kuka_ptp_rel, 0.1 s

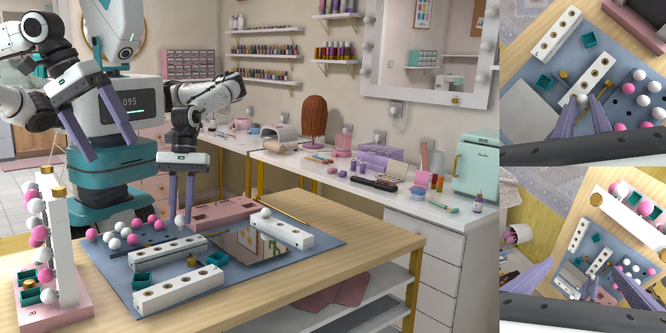R joints 143 60 -122 95 -63 78 -69, 508 -305 307, 36 25 -90, -91 -12 -40, 128. L joints 101 2 -104 80 96 -61 22, 499 -118 89, 19 -28 -94, -82 -57 0, 27. Torso joints 364. Base. Camera 1273 -780 503, -61 74 -27, 77 64 1

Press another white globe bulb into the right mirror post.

L: PTP_REL {A1 -0.83, A2 -0.38, A3 0.10, A4 -2.03, A5 0.10, A6 -0.07, A7 -1.68}
L: GRIP(0.0)
